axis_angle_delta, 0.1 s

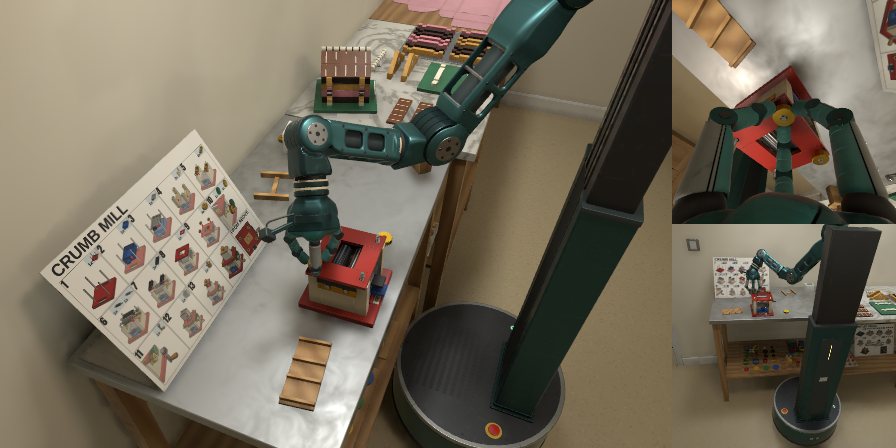R 376 390 993, 0 0 -100, 47 -88 0, 24, tips 0 -21 152, 17 10 153, -18 10 152. Base. Camera 89 965 1700, 28 -67 -69, -92 -39 0

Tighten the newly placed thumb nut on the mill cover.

position: 0.0 0.0 0.0; gripper: 0.8; thumb: 0.0 0.4 -0.1; index: -0.4 -0.2 -0.2; middle: 0.4 -0.2 -0.1
